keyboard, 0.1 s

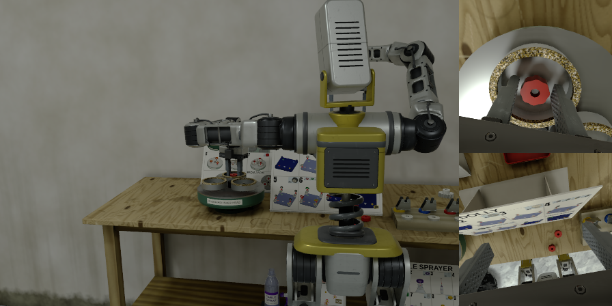R 449 213 1705, 0 100 1, 99 0 -17, 110. L 5 475 1769, 0 100 0, 85 0 -52, 40. Base. Camera 594, -1 21 98, 100 3 0

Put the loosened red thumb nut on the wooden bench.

L> e12
